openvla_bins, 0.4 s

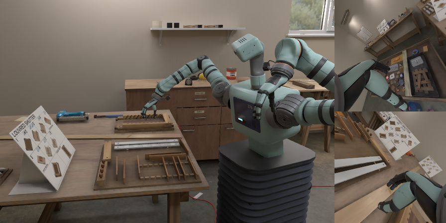R -106 37 1717, 2 97 25, -92 11 -38, 43, tips 13 11 105, 20 67 105, 5 67 105. L 294 3 853, 1 96 28, 74 -19 64, 81, tips 13 10 103, 18 -89 104, 3 -90 105. Base. Camera 1441, 0 -96 -28

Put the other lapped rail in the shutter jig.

98 139 90 130 136 129 139 128 128 128 128 128 128 128 128 128 128 128 127 128 128 128 255 128 128 128 128 128 128 128 128 128 128 128 128
